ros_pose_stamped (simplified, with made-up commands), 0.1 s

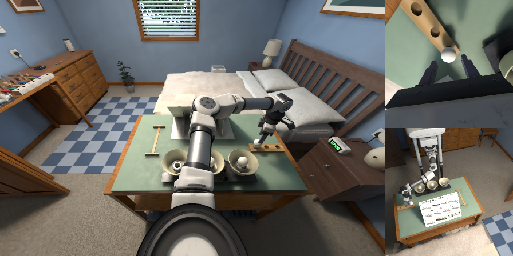R 715 -380 124, 0 0 -100, -91 41 0, 58. Base. Head 0 45. Camera 251 0 659, 71 0 -71, 0 -100 0
pose: {position: {x: 0.7150, y: -0.3799, z: 0.1242}, orientation: {x: 0.545, y: -0.839, z: 0.000, w: 0.000}}
gripper: {position: 0.0577}
base: {forward: 0.0000, left: 0.0000, turn_left: 0.000}
head: {pan: -0.001, tilt: 0.784}

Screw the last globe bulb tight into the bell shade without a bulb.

pose: {position: {x: 0.7157, y: -0.3794, z: 0.1012}, orientation: {x: 0.544, y: -0.839, z: 0.000, w: 0.000}}
base: {forward: -0.0001, left: 0.0000, turn_left: 0.000}
